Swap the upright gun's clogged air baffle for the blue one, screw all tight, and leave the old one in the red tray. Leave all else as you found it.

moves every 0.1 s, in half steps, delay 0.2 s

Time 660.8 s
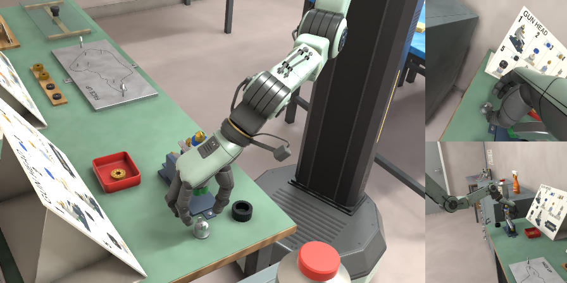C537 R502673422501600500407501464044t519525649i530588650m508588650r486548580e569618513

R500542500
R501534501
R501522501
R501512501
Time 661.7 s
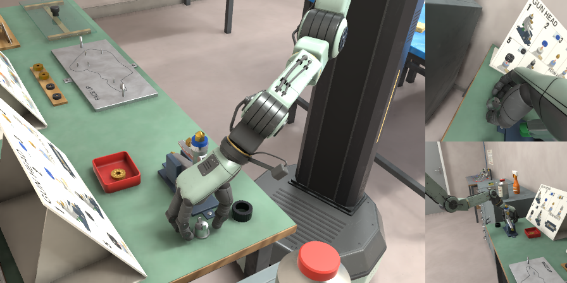C537 R503684422501600500407501464044t519525649i530588650m508588650r486548580e569618513

Rt500505500i500494500m500494500
Rt500504500i500494500m500494500
Rt500504500i500494500m500494500
Rt500504500i500494500m500494500
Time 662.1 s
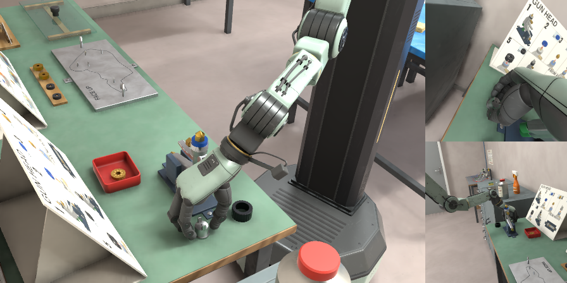C537 R503684422501600500407501464031t519531649i530581650m508581650r486548580e569618513

Rt500504500i500494500m500494500
Rt500501499i500498499m500499499
Rt500507498i500497498m500497498r500500499
Rt501513496i499495498m500495497r500500496
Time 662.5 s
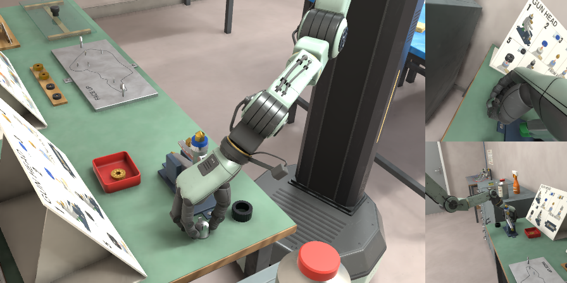C537 R503684422501600500407500464022t520534649i531574651m508575651r486548580e569618513

Rt501516496i499493498m500493497
R500496500r500500496
R500486500i499493498r500500497
R500474500499500501500r500500497
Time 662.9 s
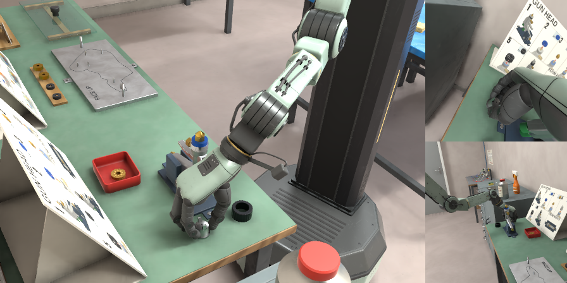C537 R503684422501600500407501464020t520535648i531574650m508575650r486549576e569618513

R500472500494500505500r500501497
R501474501487500509500
R504476504480498513500t502514496r500501497
R503472506474498519500
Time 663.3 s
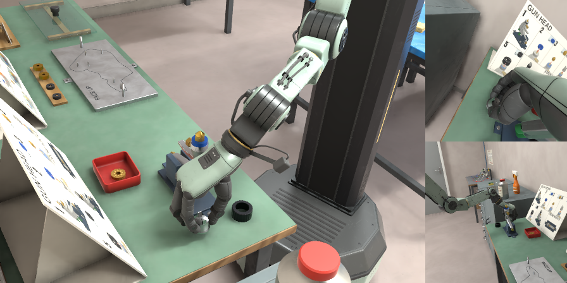C537 R502679422499600498407498464019t520536648i531573650m509575650r486549572e570620514

R504470507469498520500r500501497
R504468507469496520500
R504464507471496521500
R504458507471498521500
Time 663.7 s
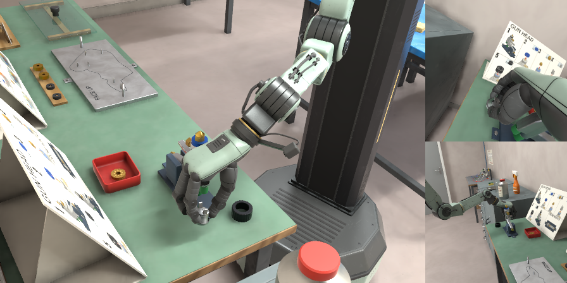C537 R503673422486597479409479465019t520536648i531573650m509575650r486550569e576627525

R502454509471498521500
R502448511471498524500
R501436516471498524500
R502424520475496523500r500501499
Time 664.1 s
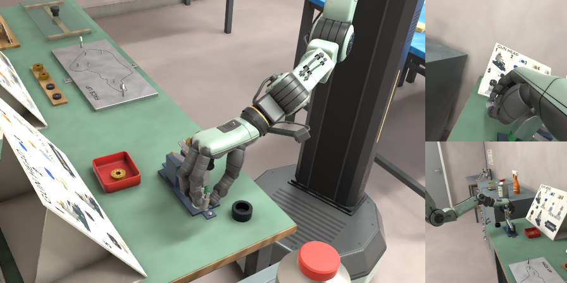C537 R503663423472586459415457470019t520536648i531573650m509575650r486551568e581632536

R497414530486496518500
R494412538498496510500
R491424543510498499500
R488442549520498492500
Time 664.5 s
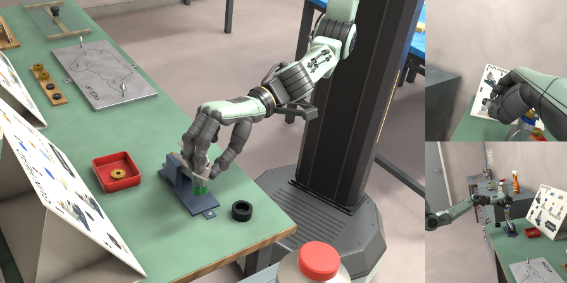C537 R502646427460573444424440476019t520536648i531573650m509575650r486551567e586635545

R490460545526496487500
R491476538530496483500
R494486529533498480500
R495494524532498479500
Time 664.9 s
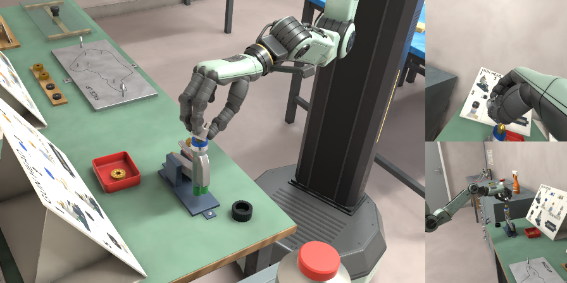C537 R501633438465581453422447467019t520536648i531573650m509575650r486552567e584635547

R494500517532498479500
R492504512531498477500
R494506505529498479500
R494510503528498480500
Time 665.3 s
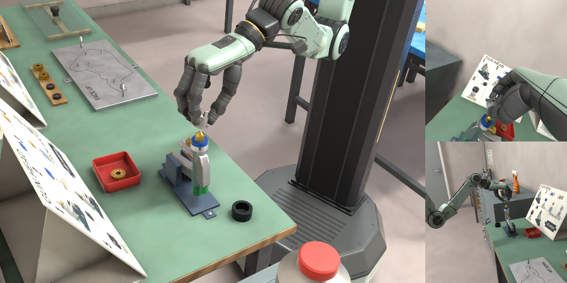C537 R500632444479594473416469455019t520536648i531573650m509575650r486552567e577632538

R494508500525498483500
R497506497519498485500
R499506499513498491500
R500508500509500495500
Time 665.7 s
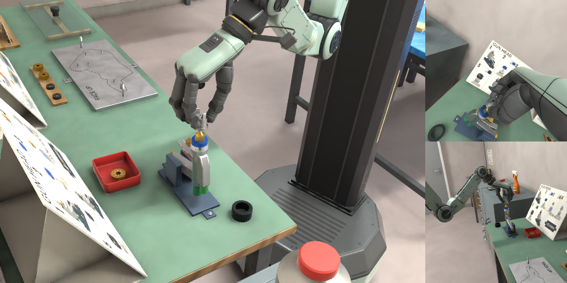C537 R500634446494600493414492450019t520536648i531573650m509575650r486552567e569626528

R500506500504500496500
hold
hold
hold
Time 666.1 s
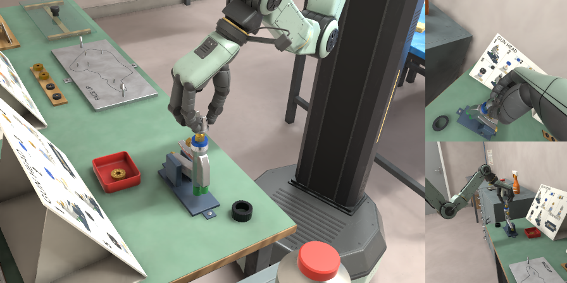C537 R500636446500600500414500449019t520536648i531573650m509575650r486552567e566624524

R500502500
R500504500
R500506500
R500510500
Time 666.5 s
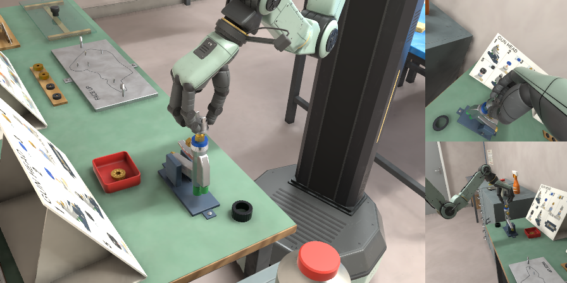C537 R500636446500600500414500449019t520536648i531573650m509575650r486552567e566624524

R500512500
R500510500
R501510501
R501512501
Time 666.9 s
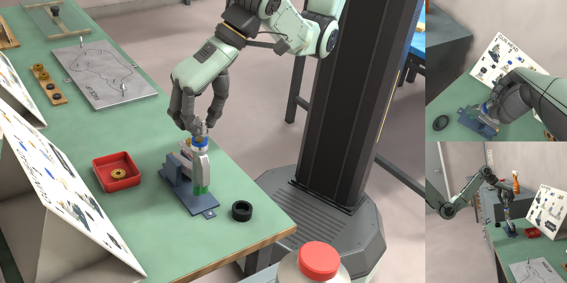C537 R500638446500600500414500449019t520536648i531573650m509575650r486552567e567624525

R500512500
R500510500
R500510500
R500510500
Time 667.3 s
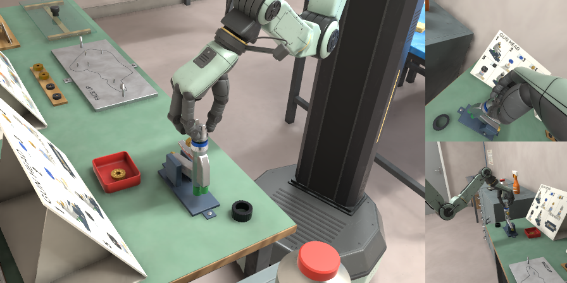C537 R500641446500600500414500449019t520536648i531573650m509575650r486552567e567625526

R500506500499500501500
hold
hold
Rt501509498i499495499m499495499
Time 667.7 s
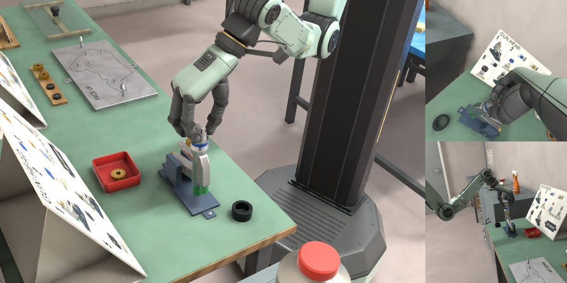C537 R500642446500600500414499449019t520536648i531573650m509575650r486552567e568625527

Rt500502500i500499500m500499500
Rt500499500i500501500m500501500
R500504500501498499500
Ri500501500m500501500
R500502500500500500500t500499500i500501500m500501500
Rt500497500i500504500m500504500
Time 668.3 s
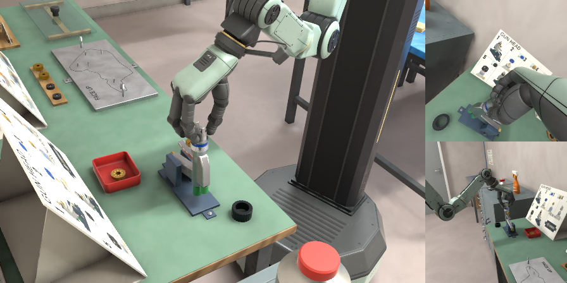C537 R500642446500600500415500448023t520534648i531575650m508576650r486552567e568625527

R500500500500502500500t500492500i500510500m500510500r500498505
R500488500t500489500i500512500m500513500r500498506
R500474500t500489500i500512500m500512500r500499507
R500462500497498503500t500491500i500510500m500509500r500499507
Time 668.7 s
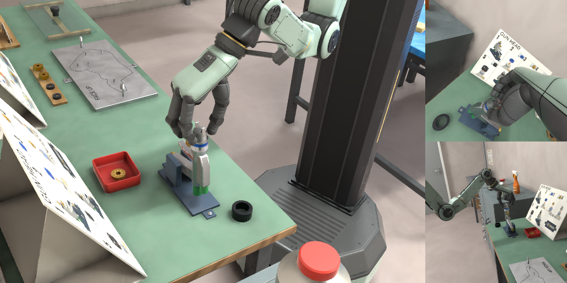C537 R500642446500600500414500449035t520528648i531582650m508583649r486550570e568625527

R501460501493496507500t500495500r500499506
R504468502485494511500t500498500
R510478502479492516500
R515484502475492520500r500500501
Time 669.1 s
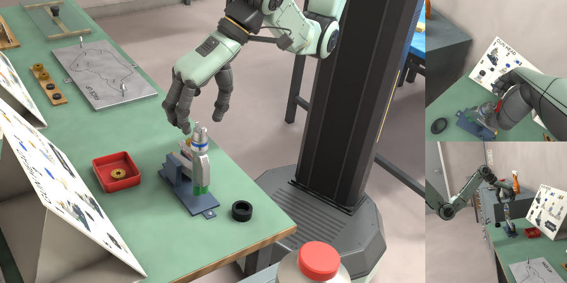C537 R500634446496600495415494447057t520518648i531594650m508594650r487549578e568625526

R521488500474490521500
R526492495472490523500
R531496493472490523500
R537498490475488523500
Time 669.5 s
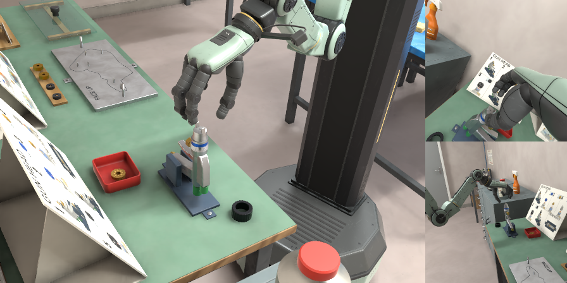C537 R503630445482595477422471444057t520518648i531594650m508594650r487549580e575631536

R542504489475488523500
R544514486475488523500
R547526487476486524500
R547550487479484525500
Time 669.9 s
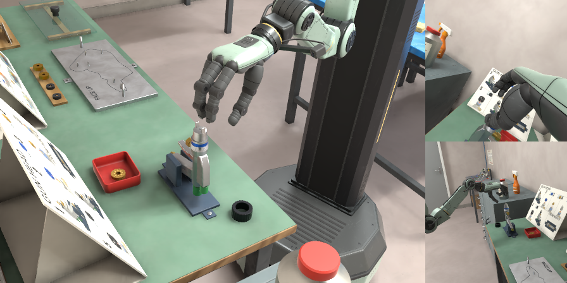C537 R511630442468585457434448446058t520518648i531594650m508594650r487549580e586635549

R544574486485482522500
R536590486497482514500
R527596488507480507500
R516590491517482501500
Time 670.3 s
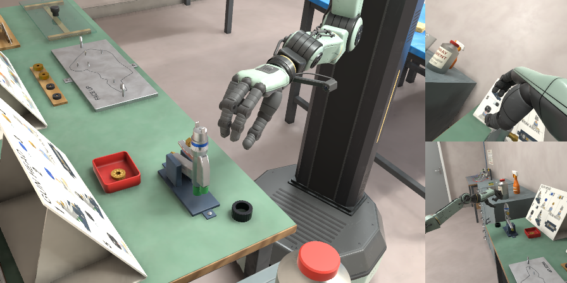C537 R520641438461573443451432446058t520518648i531594650m508594650r487549580e594637562

R507582493526484495500
R503566494530486489500
R500552494532486487500
R500538494532486487500
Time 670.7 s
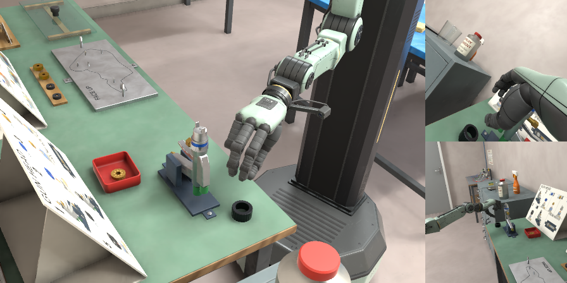C537 R523661436468581450459441431058t520518648i531594650m508594650r487549580e595637563

R499530496532488484500
R497522494532490484500
R497520494532490484500
R496514496530490486500
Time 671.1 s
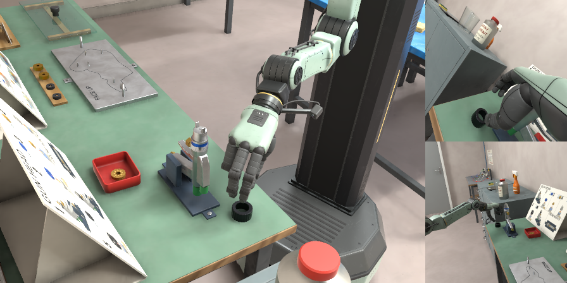C537 R524670436482593469461464415058t520518648i531594650m508594650r487549580e589636555

R496510496528492486500
R497506497522494488500
R497504497517494492500
R497502497515496492500
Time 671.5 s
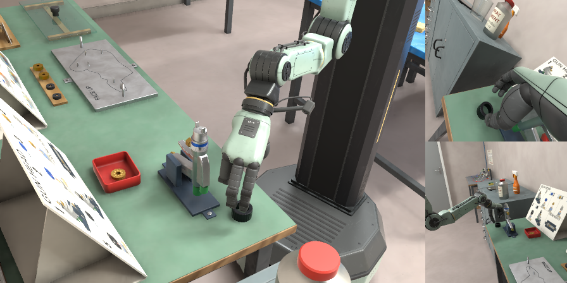C537 R524674436494599489464488407058t520518648i531594650m508594650r487549580e582634544

R500500497512496492500
R500500500507498496500
R499500499
hold
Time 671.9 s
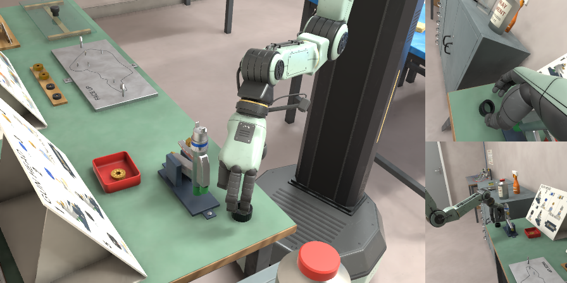C537 R524674436500600499467499405058t520518648i531594650m508594650r487549580e577631537

hold
R500512500
R500524500501500499500
R500536500
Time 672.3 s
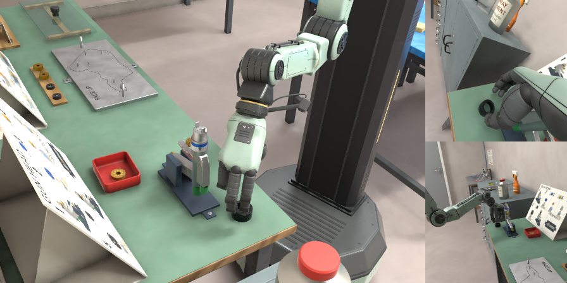C537 R524674435500600499467499406058t520518648i531594650m508594650r487549580e577631536

R500540500
R501534501
R500522500
R500510500
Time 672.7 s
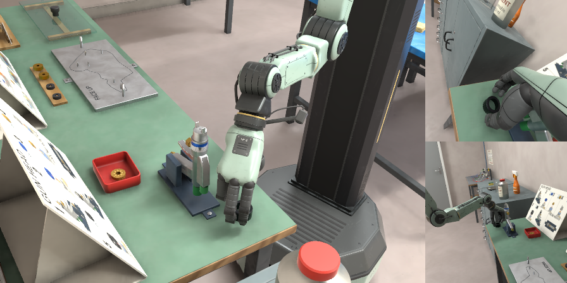C537 R524682436501600500467501406058t520518648i531594650m508594650r487549580e577631537

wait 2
Rt500502500i500498500m500499500
Rt500505500i500495500m500495500
Ri500494500
Rt500504500i500494500m500496500
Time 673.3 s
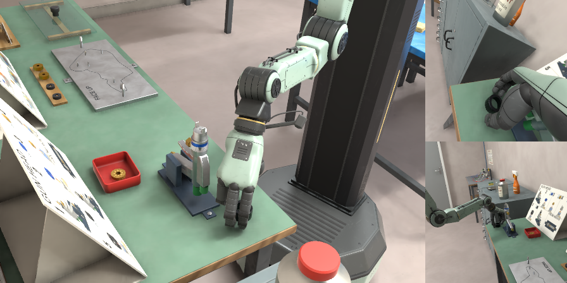C537 R524684436500600500467500406057t520518648i531594650m508594650r487549580e577631537

Rt500504500i500494500m500496500
Ri500494500m500496500
Rt500504500i500494500m500496500
Rt500504500i500494500m500496500
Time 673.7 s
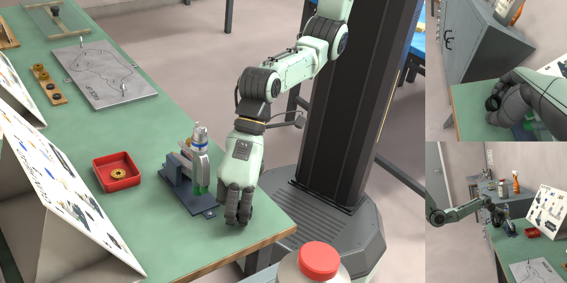C537 R524684436500600500467500406045t520524649i531586650m508588649r487549580e577631537

Rt500499500i499499499m500496500
Ri499500499m500496500
Rt500504499i499496499m500499500
Rt501513498i500492499m500498499r500500498
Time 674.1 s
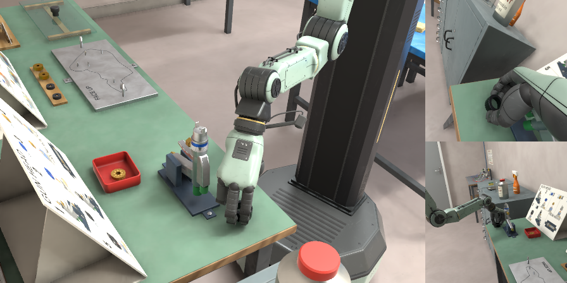C537 R524684436500600500467500406039t520525649i531582650m508583650r487549580e577631537

Rt501517497i499491498m500496498r500500496
Ri499492498
R500498500r500500496
R500488500i499491498m500495498r500500497
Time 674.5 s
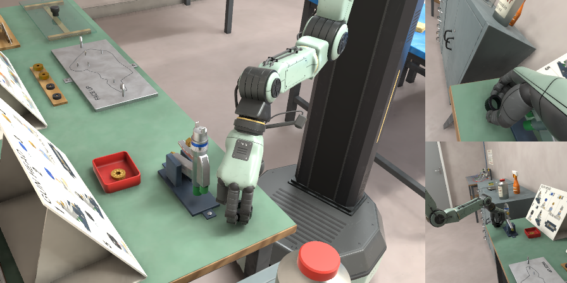C537 R524684436500600500467500406036t519526648i531581650m508582649r487549578e577631537

R500476500499498501500r500500497
R500472503493496504500t502516497r500501497
R500472503487494506500r500501497
R503474503483490511500t502517497i498490498r500501497
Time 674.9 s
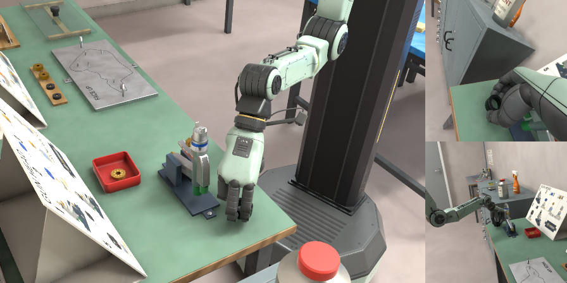C537 R524682436500600500468500405036t519526648i531580650m508582649r487549573e577631537

R504474504478488515500m499494499r500501497
R503472506474486519500t502518496i498489497m499493498
R503470506474486519500t502519496i499488497r500501498
R503466506474486519500r500501499
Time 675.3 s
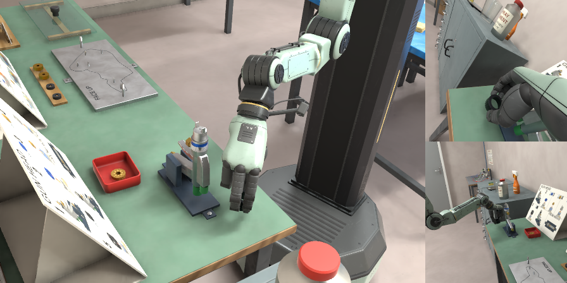C537 R524676436492599486475485404036t519527649i531581650m508583649r486550569e581634544

R500462506475486520500
R500458506476486522500i498488497
R500456506478484523500
R500454506480484526500
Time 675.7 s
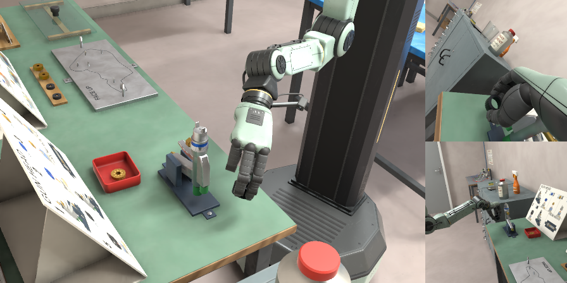C537 R524667436479592466490463408036t519527649i531581650m508582649r486551567e586636552

R497448506482484528500
R494442505485482528500
R491436505489482526500
R485428508499480525500
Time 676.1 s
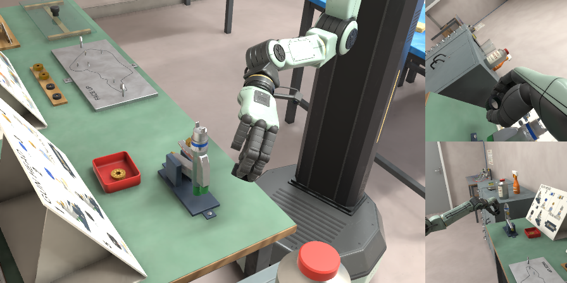C537 R523656437467580449510450414036t519527649i531581650m508582649r486551567e589637557

R480420508506478524500
R470422509516478518500
R464432511525480510500
R461450511530480503500
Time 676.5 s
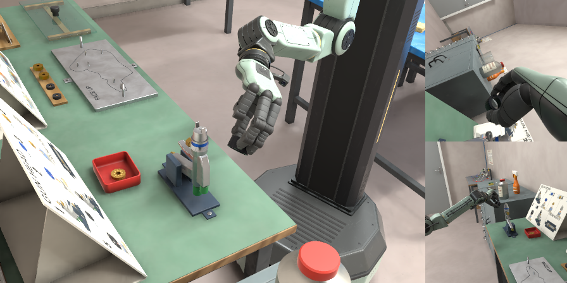C537 R520640438460571442533452419036t519527649i531581650m508582649r486551567e586636555

R461468511531482499500
R460482512533484494500
R461490511534486490500
R463496510533486489500
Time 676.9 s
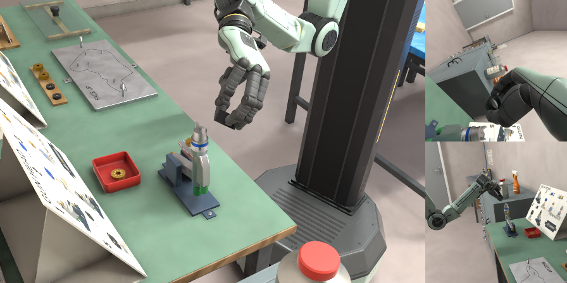C537 R512629441465580451548470417036t519527649i531581650m508582649r486551567e570631542

R464500508532486487500
R469504507532486487500
R474506505530486486500
R480508502530486483500
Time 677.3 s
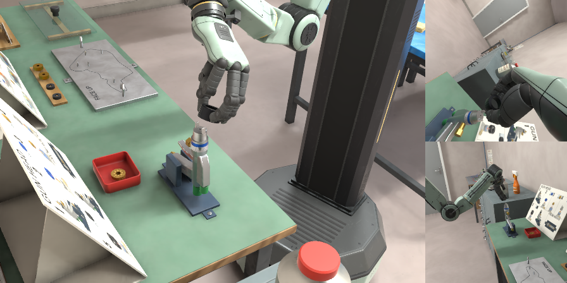C537 R504628444477592469556486418036t519527649i531581650m508582649r486551567e554622531

R483512499528486483500
R487514498526486484500
R493516498523486484500
R499526499515486489500
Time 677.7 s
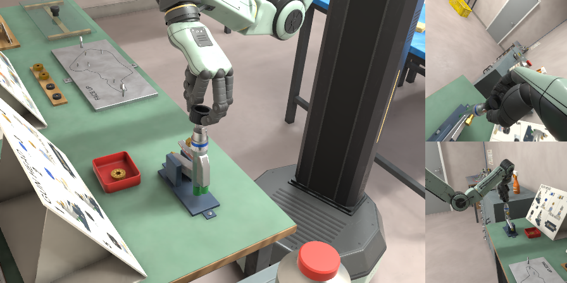C537 R500631446492599488564496423036t519527649i531581650m508582649r486551567e542610522

R500536500506486497500
R500528500501490501500t503519495i498487496
R500514500500492500500
hold
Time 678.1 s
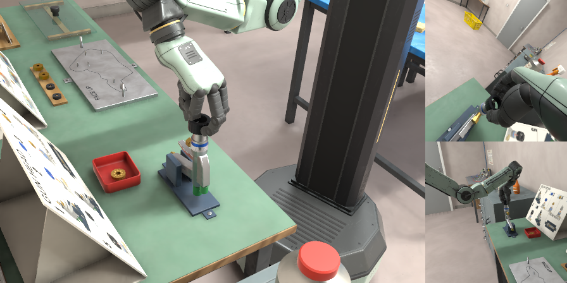C537 R500637446500600500572500431036t519527649i531581650m508582649r486551567e537603517

hold
hold
R500502500
R501504499
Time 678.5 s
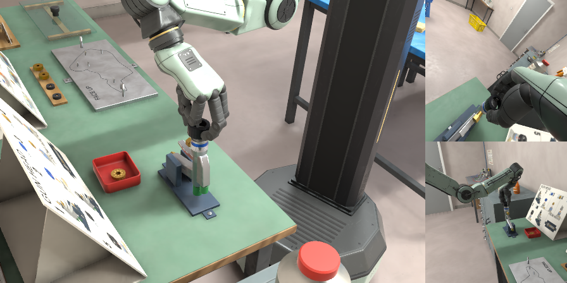C537 R500639446500600500574500433035t520527648i531580650m508582649r486551567e537602516

R503506500
R503510500
R500514500t503520496m501495499
R500500500500500500500
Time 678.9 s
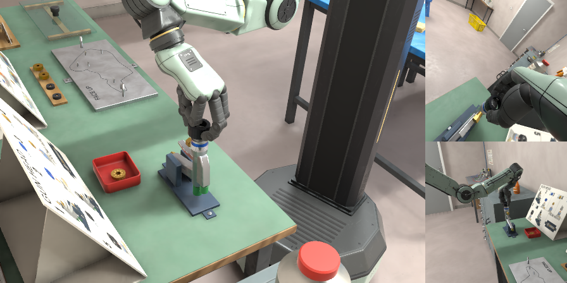C537 R500639446500600500574500433035t520526648i531580650m508581649r486551567e537603516

hold
hold
hold
hold
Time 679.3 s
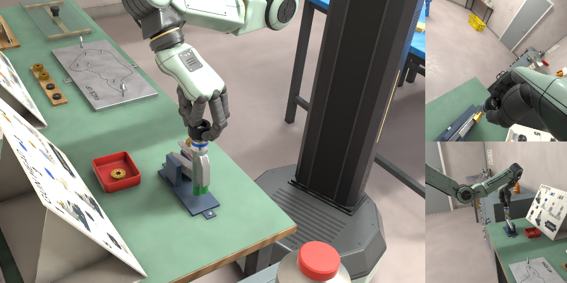C537 R500639446500600500574499433036t520526648i531580650m509582649r486551567e537603516

hold
hold
R500502500
R500504500
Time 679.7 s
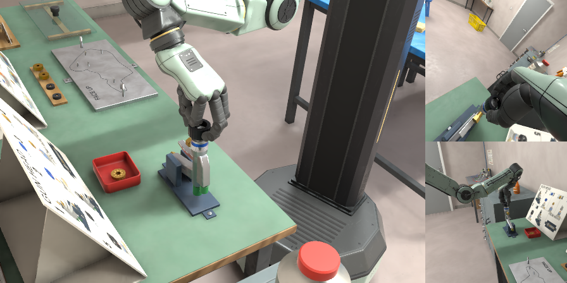C537 R500639446500600500574500433036t520526648i531580650m509582649r486551567e537603516

R500504500
R500504500
R500504500
R500504500
